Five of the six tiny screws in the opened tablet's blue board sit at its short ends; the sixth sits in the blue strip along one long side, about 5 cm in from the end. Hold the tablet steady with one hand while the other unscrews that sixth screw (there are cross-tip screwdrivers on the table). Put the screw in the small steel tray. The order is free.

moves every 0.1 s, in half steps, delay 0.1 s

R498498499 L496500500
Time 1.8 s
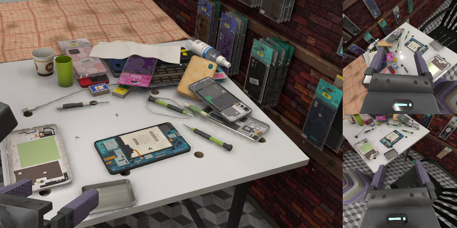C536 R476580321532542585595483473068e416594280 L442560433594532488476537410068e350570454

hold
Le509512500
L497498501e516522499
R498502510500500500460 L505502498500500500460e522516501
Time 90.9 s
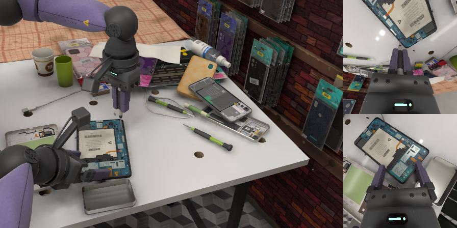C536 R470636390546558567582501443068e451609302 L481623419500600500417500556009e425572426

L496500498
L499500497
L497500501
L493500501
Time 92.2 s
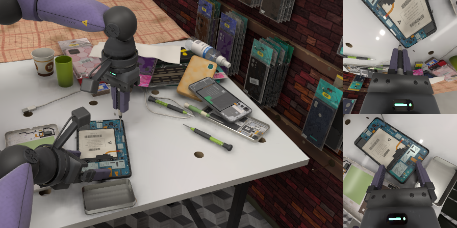C536 R470636390546558567582501443068e451609302 L481623418500600500418500557009e425572427

L496500500
L495500496
L498500499
L499500502
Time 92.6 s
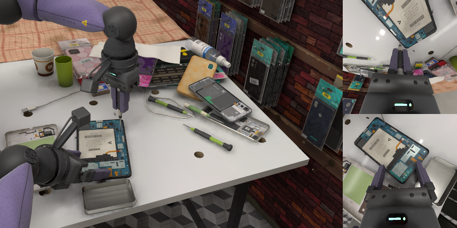C536 R470636390546558567582501443068e451609302 L481623418500600500418500557009e425572427

L497500503
L492500498
L496500498
L501500498
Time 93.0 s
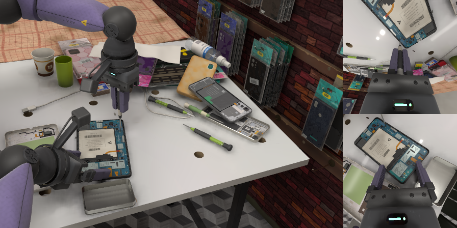C536 R470636390546558567582501443068e451609302 L480623418501600500418500557009e425572427

L500500500
L496500500
hold
hold
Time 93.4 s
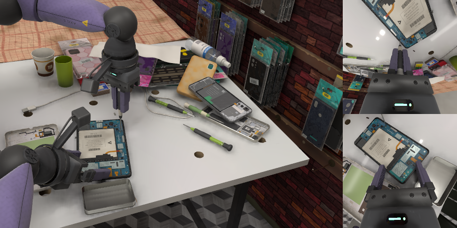C536 R470636390546558567582501443068e451609302 L481623418500600500418500557009e425572427

L496498500
L496496500
L496496500
L495496502
hold
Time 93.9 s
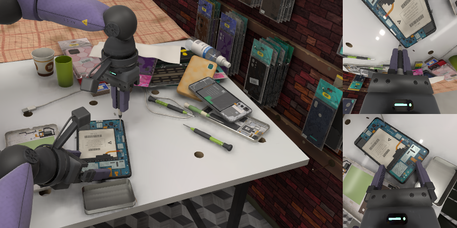C536 R470636390546558567582501443068e451609302 L480622418500600500418500557009e425571427

L496500500
hold
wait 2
L496502498
hold
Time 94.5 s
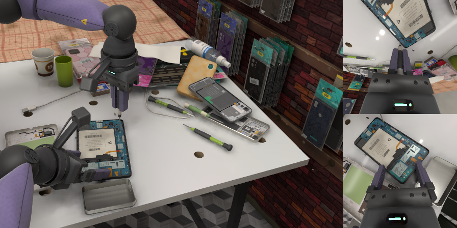C536 R470636390546558567582501443068e451609302 L480622419500600500418500557009e425571427

L496502500
hold
L496500498
hold
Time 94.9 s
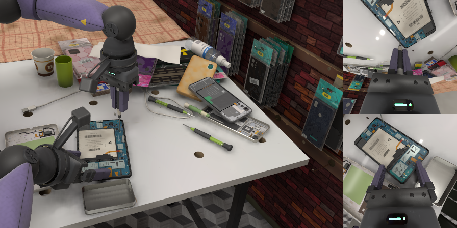C536 R470636390546558567582501443068e451609302 L480622419500600500418500557009e424571428

L498500499
L497500503
L496500500
L495500497
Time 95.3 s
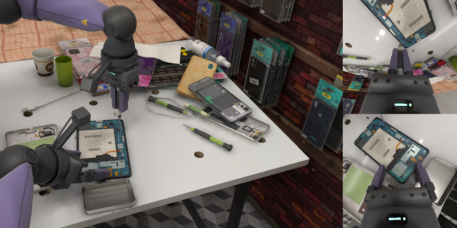C536 R470636390546558567582501443068e451609302 L480622419500600500418500557009e425571428

L498500499
hold
hold
hold
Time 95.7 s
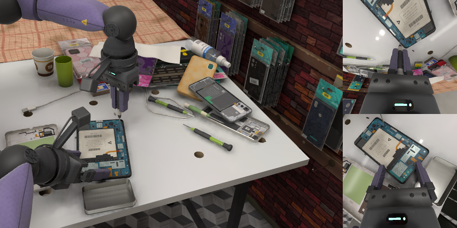C536 R470636390546558567582501443068e451609302 L480622419500600500418500557009e425572427

hold
L496500498
hold
L498500499
L500500500
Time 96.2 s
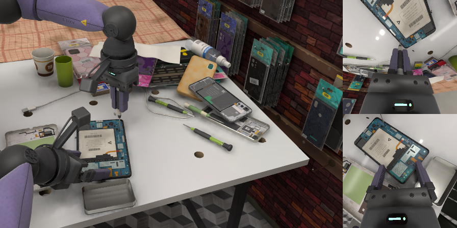C536 R470636390546558567582501443068e451609302 L480622418500600500418500557009e425571427

L497500501
L495500502
L496500500
L497500497
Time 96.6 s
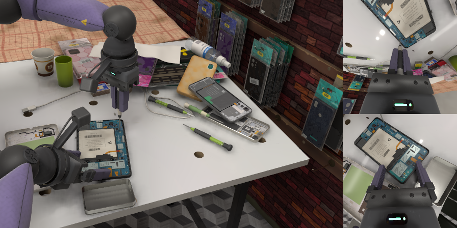C536 R470636390546558567582501443068e451609302 L480622419500600500418500557009e425571428

L498500499
L497500503
hold
L496500498
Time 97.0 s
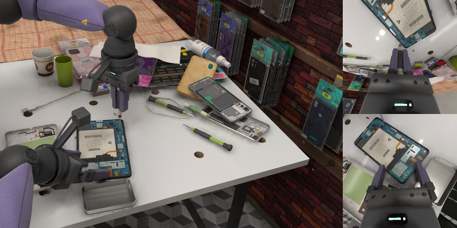C536 R470636390546558567582501443068e451609302 L480622419500600500418500557009e425572427

hold
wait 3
L497500497
L498500499
hold
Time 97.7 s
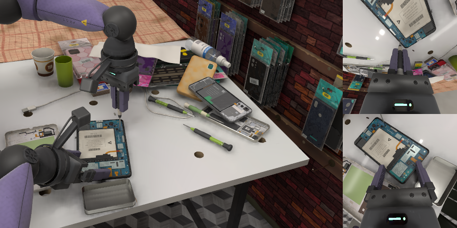C536 R470636390546558567582501443068e451609302 L480622419500600501417500556009e425571427

L496500500
L495500497
L496500498
L499500497
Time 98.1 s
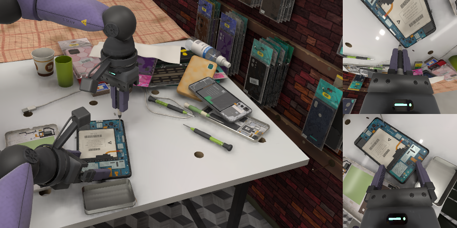C536 R470636390546558567582501443068e451609302 L480622419500600501418500557009e425571428

L498500499
L496500500
hold
hold
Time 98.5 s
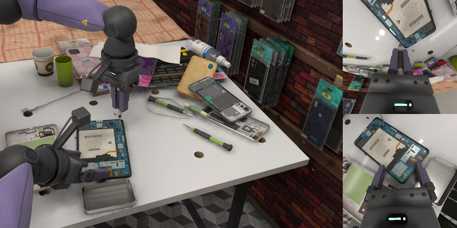C536 R470636390546558567582501443068e451609302 L480622419500600500418500557009e425572427

L496500498
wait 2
L499500497
hold
L498500499
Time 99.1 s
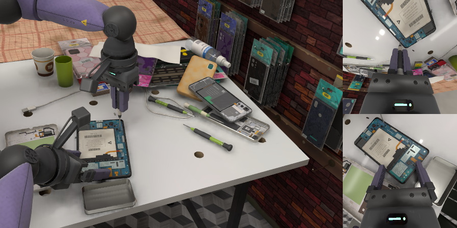C536 R470636390546558567582501443068e451609302 L480622419500600501417499556009e425572427

L495500502
L496500500
L495500496
L499500497
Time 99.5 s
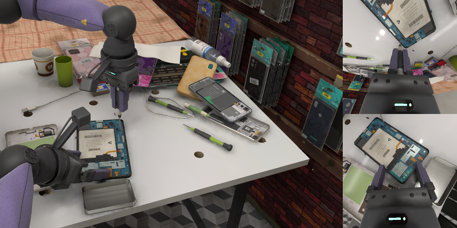C536 R470636390546558567582501443068e451609302 L480622419500600500418500557009e425572428

L499500502
L497500501
L494500499
L495500497
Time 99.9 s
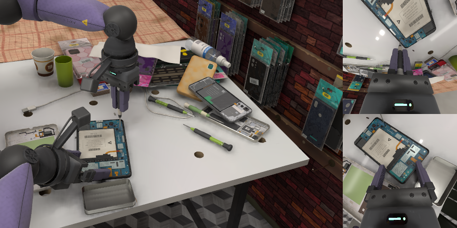C536 R470636390546558567582501443068e451609302 L480622419500600500418500557009e425572427

hold
L498500499
hold
hold
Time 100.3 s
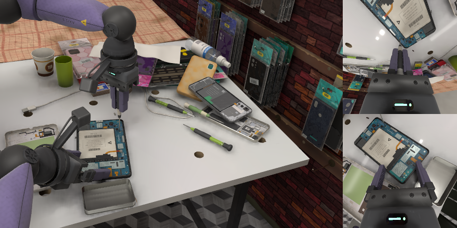C536 R470636390546558567582501443068e451609302 L480622418500600500418500557009e425572427

L500500500
hold
L497500501
L496500500
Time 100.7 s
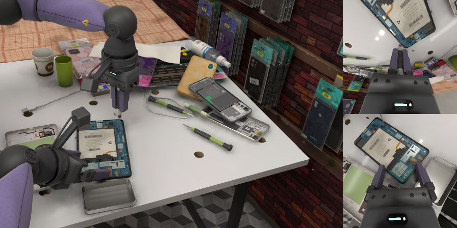C536 R470636390546558567582501443068e451609302 L480622419499600500417499557009e425572427

L496500498
L499500497
L498500499
L497500501
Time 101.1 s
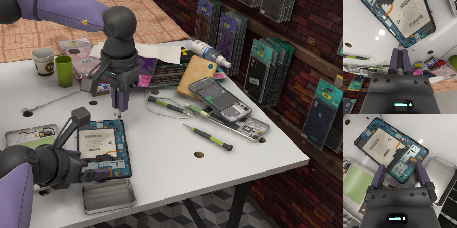C536 R470636390546558567582501443068e451609302 L480622419500600501417499556009e425572427

L496500498
L495500496
hold
L496500498
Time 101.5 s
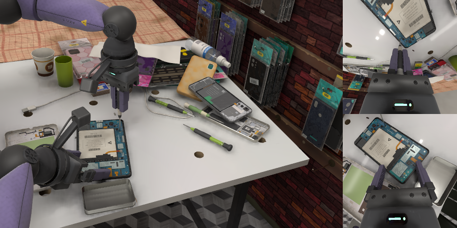C536 R470636390546558567582501443068e451609302 L480622418500600501417500556009e425571427

hold
L498500499
hold
hold
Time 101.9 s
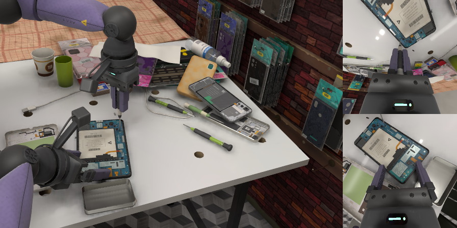C536 R470636390546558567582501443068e451609302 L480622419500600501418500557009e425572427

L497500501
hold
L496500500
L495500497
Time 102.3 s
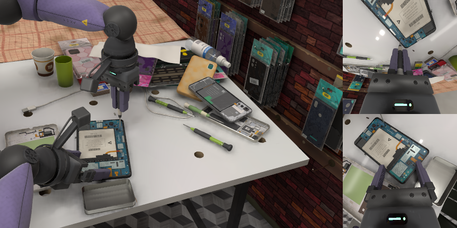C536 R470636390546558567582501443068e451609302 L480622419500600500418500557009e425572427

L497500497
L501500498
L497500501
L493500501
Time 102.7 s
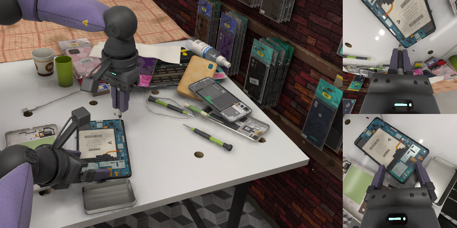C536 R470636390546558567582501443068e451609302 L480622419500600501417499557009e425572427

L495500497
L498500495
L497500497
L496500498
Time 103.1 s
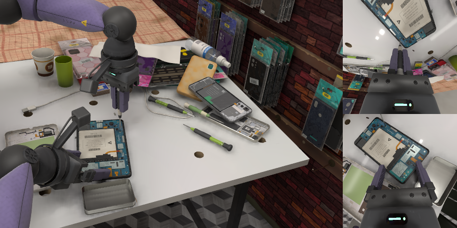C536 R470636390546558567582501443068e451609302 L480622418500600501417499556009e425572427

hold
hold
L496502500498456499500
L496502500498410499500
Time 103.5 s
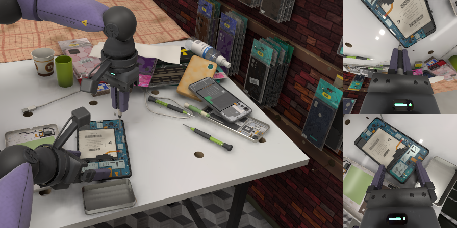C536 R470636390546558567582501443068e451609302 L480622419500600501415500553009e425572427

L496502500498396499500
L496502498500394500500
L496502498500394500500
L496502498498394499500
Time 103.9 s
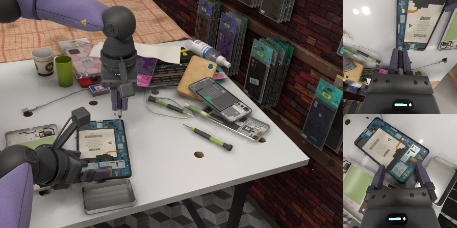C536 R470636390546558567582501443068e451609302 L480622419500600501403500478009e425571427

L496502498498392499500
L496502498498394499500
L496502498498394499500
L496502498500394500500
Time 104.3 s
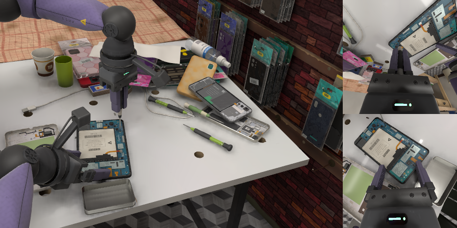C536 R470636390546558567582501443068e451609302 L480622419500600500448500414009e424570427

L496502498500394500500
L496502498500394500500
L497502497500394500500e504496491
L497502497500394500500
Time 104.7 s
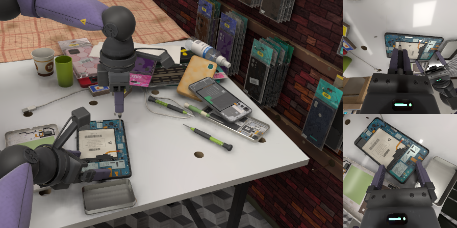C536 R470636390546558567582501443068e451609302 L480622418500600500526500403009e424570427

L496502498500394500500
L496502498500392500500
L498502499500392500500
L498502499500394500500
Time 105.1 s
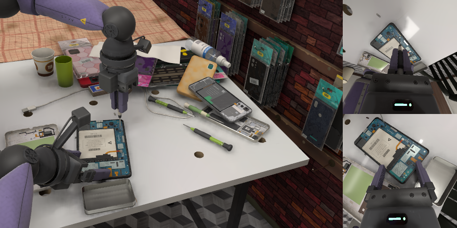C536 R470636390546558567582501443068e451609302 L480622418500600500588500452009e425568426

L498502499498394499500
L498502499498394499500
Re502502505 L498502499500394500500e506496487
L498502499500394500500
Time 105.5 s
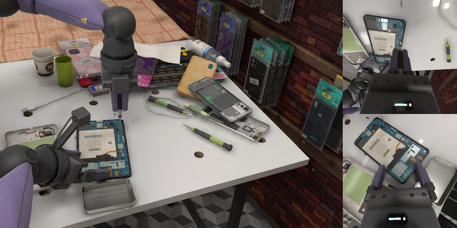C536 R470636390546558567582501443068e451609302 L480622418500600500596500529009e425567426

L498502499500394500500
L497502501498402499500
R500512500 L497502501498438499500
hold
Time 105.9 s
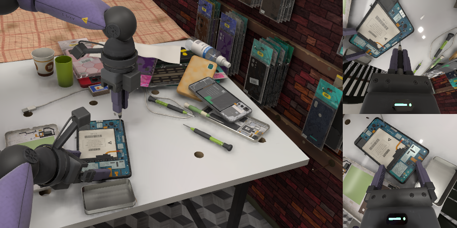C536 R470636390546558567582501443068e451609302 L480622418500600500552500586009e425566424

L496502498500496500500
hold
hold
L496500498
L496496498499506502500
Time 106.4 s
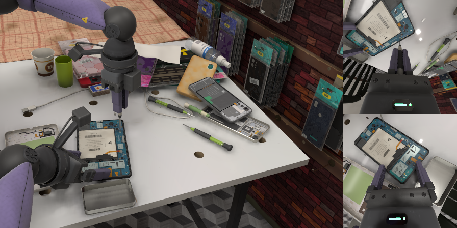C536 R470636390546559567582501443068e451609303 L480622418500600501548499588009e425565424

L496494498499544502500
L496496498500584500500
L496500500500602500500
L496500500500604500500
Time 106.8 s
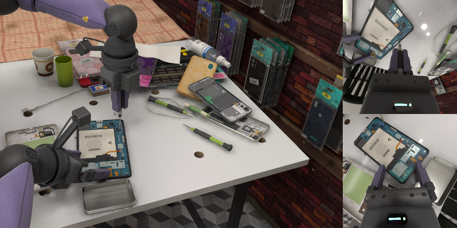C536 R470636390546559567582501443068e451609303 L480622418500600500574500568009e425566424

L496498500500604500500
L496498500500604500500
L496500500500606500500
L496500500500606500500
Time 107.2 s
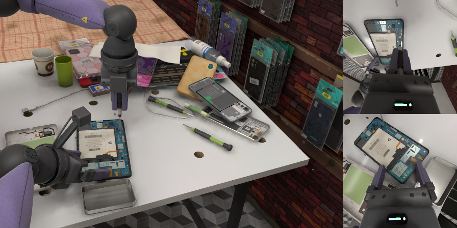C536 R470636390546559567582501443068e451609303 L480622418500600500600500495009e425567425

L495498502500604500500
L495498502500604500500
L496500500498606499500
L496500500498606499500
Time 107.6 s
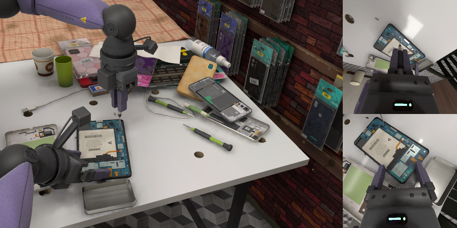C536 R470636390546559567582501443068e451609303 L480622418500600501565501424009e425568427

L497500501500604500500
L497500503500604500500
L497500503500606500500
L497498501500606500500e503502495
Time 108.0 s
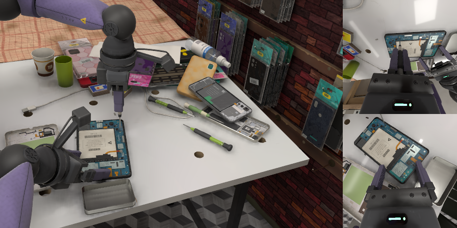C536 R470636390546559567582501443068e451609303 L480622418500600500491500400009e424570427

L497498501500604500500
L497500501500604500500
R498514499 L497500501500606500500
L497498501500606500500
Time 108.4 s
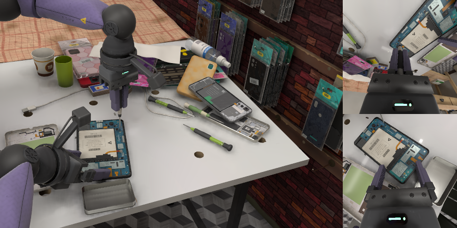C536 R470636390546559567582501443068e451609303 L480622418500600500422500437009e424570427

L497500501500604500500
L497500501500604500500
R498512499 L498500499500606500500
L498500499500598500500
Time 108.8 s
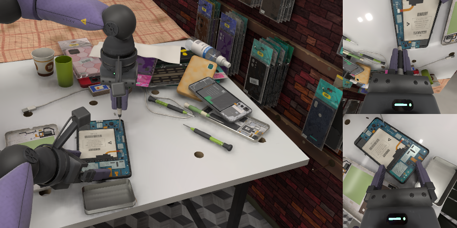C536 R470636390546558567582501443068e451609303 L480622419500600500401500512009e424571428

L498500499500560500500
L496500500500520500500
L496500500500504500500
hold
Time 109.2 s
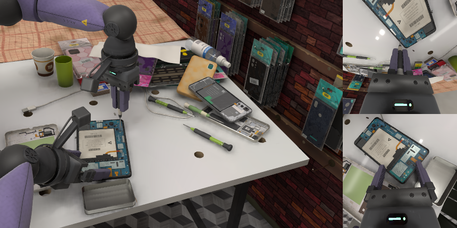C536 R470636390546559567582501443068e451609303 L480622418500600500417500556009e425572428

hold
L496500500
L496502500
L497502503
hold
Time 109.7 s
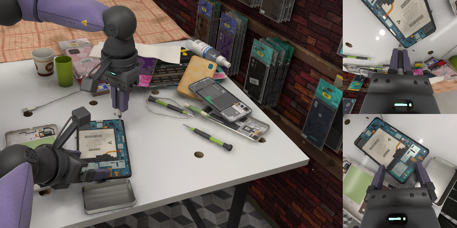C536 R470636390546559567582501443068e451609303 L480622418500600500417500556009e425572428

L496502500
L495500496
L496500498
L499500502
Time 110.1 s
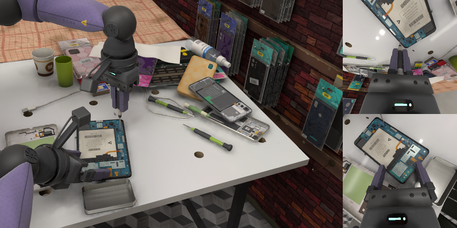C536 R470636390546559567582501443068e451609303 L480622419500600501417500556009e425572428

L496500500
L493500497
L496500498
L500500500
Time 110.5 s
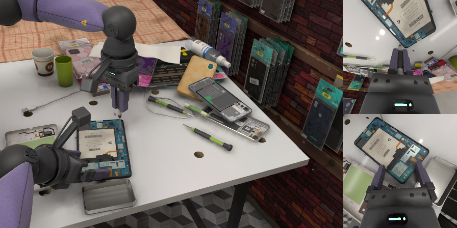C536 R470636390546559567582501443068e451609303 L480622419501600501417500556009e424572428

L498500499
hold
L496500500
hold
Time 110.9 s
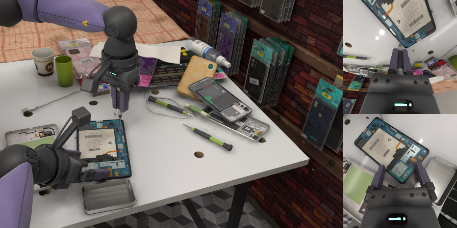C536 R470636390546559567582501443068e451609303 L480622419500600501417500556009e425572427

hold
L496502500500456500500
L496502500500412500500
L496502500500396500500
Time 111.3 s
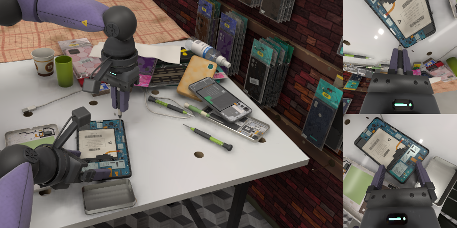C536 R470636390546559567582501443068e451609303 L480622419500600500411500545009e425572428

L496502500498394499500
L494502499498392499500e503494497
L495502497500394500500
L496502498500394500500
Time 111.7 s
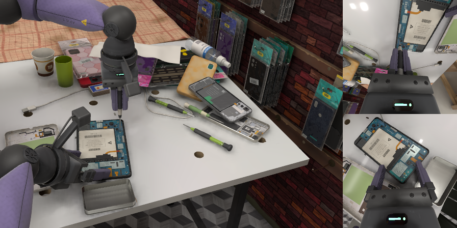C536 R470636390546559567582501443068e451609303 L480622419500600500405500468009e424571428

L496502498500394500500
L496502498500394500500
L496502498498394499500
L496502498499394497500
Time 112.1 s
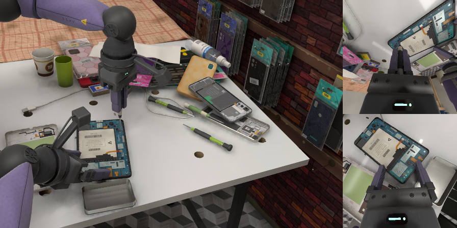C536 R470636390546559567582501443068e451609303 L480622418500600500457500410009e425570427

L496502498500394500500
L496502498500394500500
L496502498500394500500
L496502498500394500500
